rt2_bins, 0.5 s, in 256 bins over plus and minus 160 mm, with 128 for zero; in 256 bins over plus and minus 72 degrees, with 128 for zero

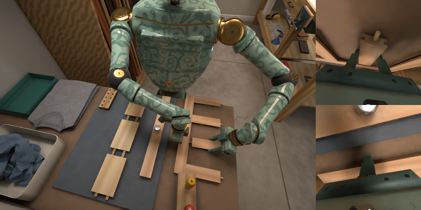R 429 100 816, 0 -1 -100, -100 -2 0, 0. L 426 267 819, 3 -57 -82, 100 2 1, 50. Base. Camera 780 112 1569, -57 -17 -80, -24 97 -3

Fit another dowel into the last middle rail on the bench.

0 128 125 127 127 128 128 254 128 128 128 129 128 128 163 128 128 128
